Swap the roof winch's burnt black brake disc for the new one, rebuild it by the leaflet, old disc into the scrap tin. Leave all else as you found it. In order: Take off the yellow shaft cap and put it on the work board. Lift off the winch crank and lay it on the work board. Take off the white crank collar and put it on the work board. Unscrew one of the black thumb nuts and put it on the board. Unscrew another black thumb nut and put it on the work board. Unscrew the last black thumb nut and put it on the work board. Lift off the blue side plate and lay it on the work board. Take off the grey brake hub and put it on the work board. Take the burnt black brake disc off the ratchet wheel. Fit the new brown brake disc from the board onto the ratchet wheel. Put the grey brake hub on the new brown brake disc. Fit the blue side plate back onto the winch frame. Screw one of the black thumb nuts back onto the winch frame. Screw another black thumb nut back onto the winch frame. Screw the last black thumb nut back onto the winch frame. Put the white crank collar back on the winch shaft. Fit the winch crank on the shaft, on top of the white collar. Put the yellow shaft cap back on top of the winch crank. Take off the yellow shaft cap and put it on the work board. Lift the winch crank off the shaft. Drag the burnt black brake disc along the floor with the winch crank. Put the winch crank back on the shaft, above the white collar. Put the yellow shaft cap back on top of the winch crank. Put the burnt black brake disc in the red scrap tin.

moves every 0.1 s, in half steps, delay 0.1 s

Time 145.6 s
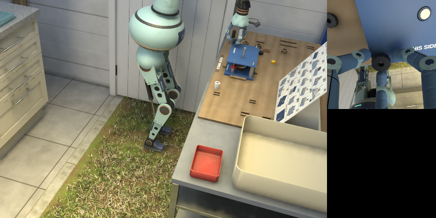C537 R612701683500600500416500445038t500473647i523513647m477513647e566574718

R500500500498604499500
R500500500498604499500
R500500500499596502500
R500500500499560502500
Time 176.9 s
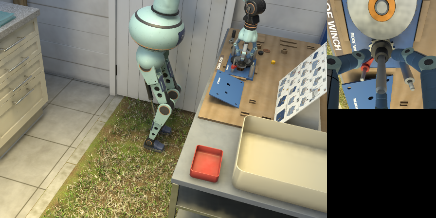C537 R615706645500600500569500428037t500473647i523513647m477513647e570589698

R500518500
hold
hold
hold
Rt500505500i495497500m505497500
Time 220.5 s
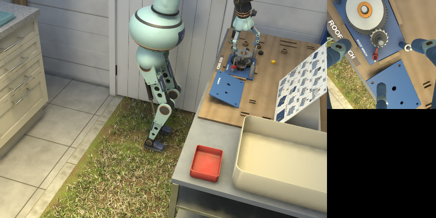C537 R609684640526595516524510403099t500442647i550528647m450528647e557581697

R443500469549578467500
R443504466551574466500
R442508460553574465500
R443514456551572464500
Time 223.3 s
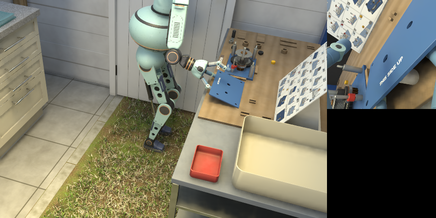C537 R584715603592527472474596507099t500442647i550529647m450528647e529620659

hold
hold
R500498500
Rm500498499
Rt500513500i493494500m508494500
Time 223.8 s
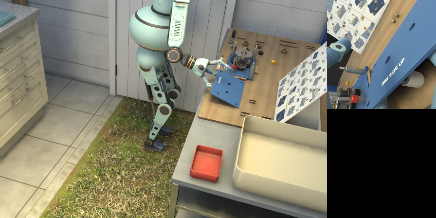C537 R585713603592527472474596507100t500442647i550530647m450530647e530619660

Rt500527501i482488500m519488500
Rt500521502m518488500
Rt500530493i491491500m509492500
Rt500536483i505496501m496496501
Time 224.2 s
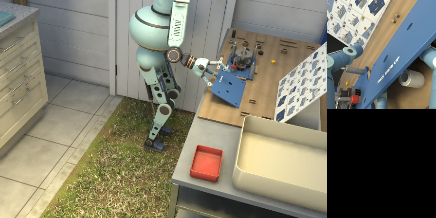C537 R585713602592527472474596507067t500464648i538523647m463523647e530619660

Rt500535480i513498500m491497500
Rt500526482i516500500m490496500
Rt500520485i513500500m493496500
Rt500518488i507499500m494496500
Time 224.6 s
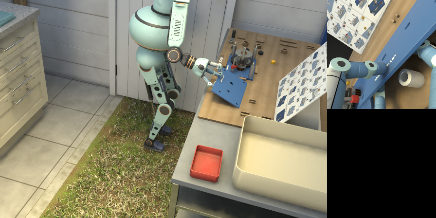C537 R585713602592527472474596507050t500502630i545522648m459520648e530619660

Rt500514491i503495500m494494500
Rt500509493i502490500
hold
hold
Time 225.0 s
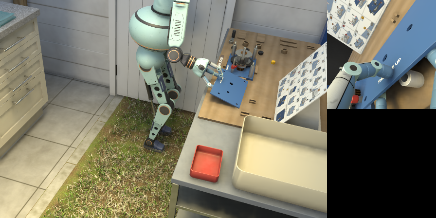C537 R585713602592527472474596508062t500510629i549529648m456525648e530618660

hold
hold
hold
R497496500
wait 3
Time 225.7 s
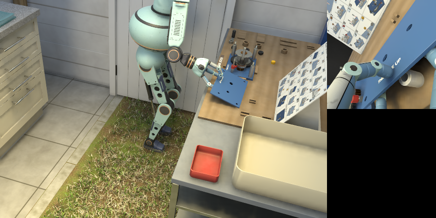C537 R585712602592527472474596508063t500510629i549528648m456525648e530618660

R500484500
R500468503
R503448515496498492500
R508432526492496484500
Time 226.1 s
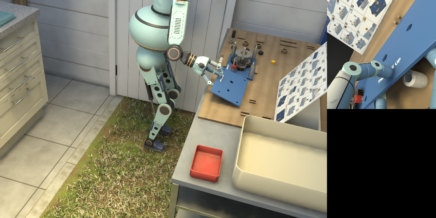C537 R585709603592527472474596508063t500511629i549528648m456525648e530615661

R511424534490494477500
R514424541490494474500
R518430552490494477500
R522440563490494480500
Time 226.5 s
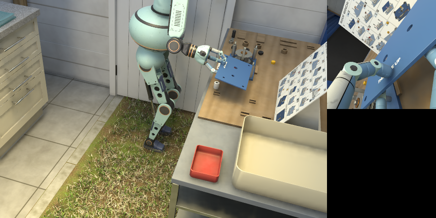C537 R587694610596512473488599501062t500510630i549528648m455525648e530608665

R530460579494496485500
R535480588497498490500
R537494592
R537498592
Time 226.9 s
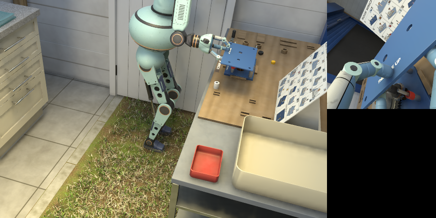C537 R592685624597502475497600497063t500510629i549528648m455525648e535601670

R538498595
R537498592498498499500
R537498592
R535500588
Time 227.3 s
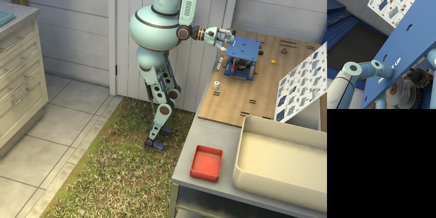C537 R601684646597502475498600497063t500510629i549528648m455525648e544597674

R529498573
R519498550
R509500527
hold
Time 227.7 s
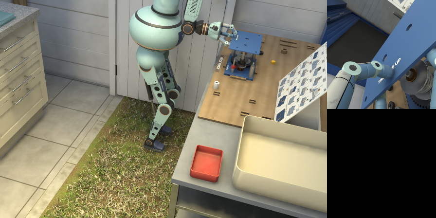C537 R607684662597502475498600497063t500511629i549528648m455525648e553597678

hold
hold
R500498500
hold
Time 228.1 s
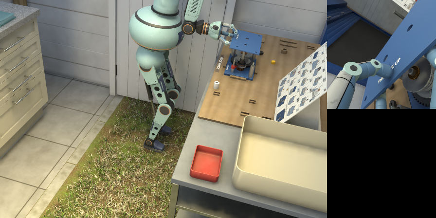C537 R608685663597501476498600497062t500510630i549528648m455525648e553597678

hold
R500500500
hold
hold
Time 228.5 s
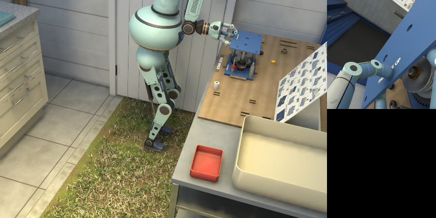C537 R608685663597501476498600497063t500510629i549528648m455525648e553597678

hold
R500506500498500496500
R499514502498500493500
R499516502
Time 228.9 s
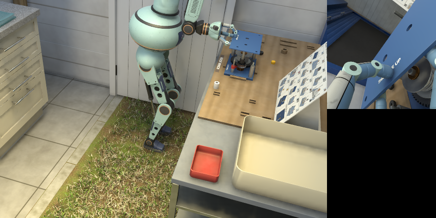C537 R608685663597501476499600496063t500511629i549528648m455525648e554598677

R500512500
R500510500
R500510500
R500506500
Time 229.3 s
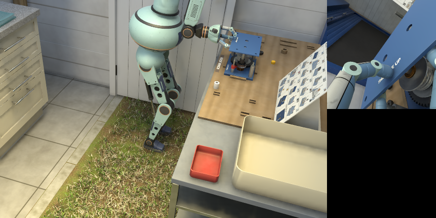C537 R608689663597499476500600496063t500510629i549528648m455525648e555603675

hold
hold
hold
R500504500
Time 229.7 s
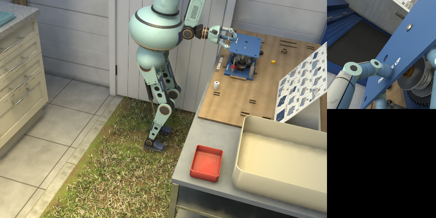C537 R608689663597499476500600496062t500510630i549528648m455525648e555604674

R500508500
R500510500
R500508500
R500508500
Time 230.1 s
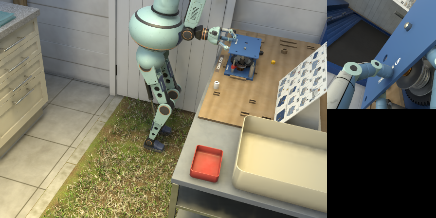C537 R608691663597499476500600496063t500510629i549528648m455525648e555606673

R500510500
R499510502
R499510502
R500510500
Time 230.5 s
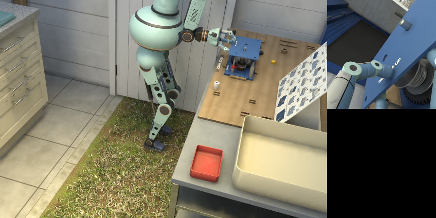C537 R608694663597499476500600496063t500511629i549528648m455525648e556608672

R500510500
R500510500
R500510500
R500508500
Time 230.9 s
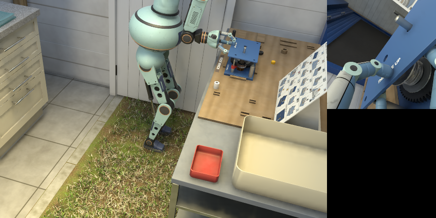C537 R608696663597499476500600496062t500510629i549528648m455525648e556611671

R500508500
R500510500
R499510502
R497510500
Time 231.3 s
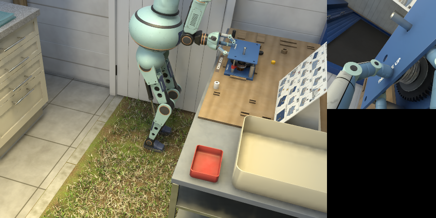C537 R608698663597499476500600496063t500510629i549528648m455525648e557613670

R500510500
R500510500
R500508500
R500508500
